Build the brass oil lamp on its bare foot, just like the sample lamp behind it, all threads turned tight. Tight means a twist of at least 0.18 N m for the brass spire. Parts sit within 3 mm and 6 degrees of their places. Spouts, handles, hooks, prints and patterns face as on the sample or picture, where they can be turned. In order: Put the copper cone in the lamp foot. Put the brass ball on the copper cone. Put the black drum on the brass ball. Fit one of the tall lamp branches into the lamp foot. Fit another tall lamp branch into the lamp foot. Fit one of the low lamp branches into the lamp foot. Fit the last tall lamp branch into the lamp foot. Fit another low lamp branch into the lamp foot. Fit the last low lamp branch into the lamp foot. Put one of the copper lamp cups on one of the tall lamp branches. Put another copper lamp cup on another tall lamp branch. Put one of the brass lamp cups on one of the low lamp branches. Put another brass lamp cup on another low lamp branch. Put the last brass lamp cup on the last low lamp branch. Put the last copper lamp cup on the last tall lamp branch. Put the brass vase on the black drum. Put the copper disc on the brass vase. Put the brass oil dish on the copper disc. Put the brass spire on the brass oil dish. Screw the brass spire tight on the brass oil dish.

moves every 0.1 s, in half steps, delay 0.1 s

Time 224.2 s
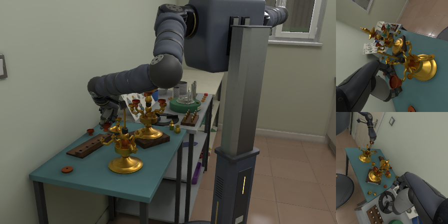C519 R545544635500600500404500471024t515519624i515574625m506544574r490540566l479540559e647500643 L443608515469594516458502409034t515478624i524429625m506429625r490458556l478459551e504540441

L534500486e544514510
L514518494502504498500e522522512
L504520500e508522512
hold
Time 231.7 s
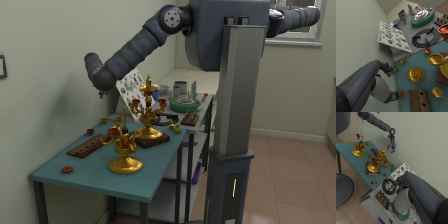C519 R580544634500600500400500504024t515519624i515574625m506544574r490540566l479540559e677500610 L421604615500600500493500400050t515486625i524421625m507421625r490460566l479461559e440562515

R498500500 L498500498 B500500478
hold
R496500500 L496500496
hold
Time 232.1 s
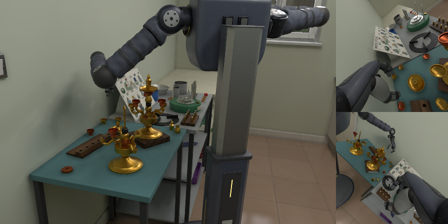C519 R582544633500600500400500507024t515519624i515574625m506544574r490540566l479540559e680500605 L422604619500600500490500400050t515486625i524421625m507421625r490460566l479461559e440561519

L498500500500498500500
hold
hold
L502500500
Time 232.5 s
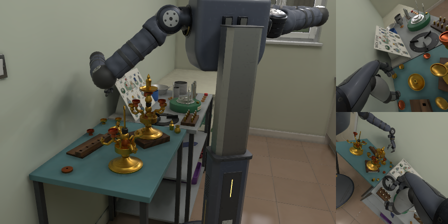C519 R582544633500600500400500507024t515519624i515574625m506544574r490540566l479540559e680500606 L422604618500600500491500400050t515486625i524421625m507421625r490460566l479461559e440562519

hold
R498498500
hold
R500504500 L500504500
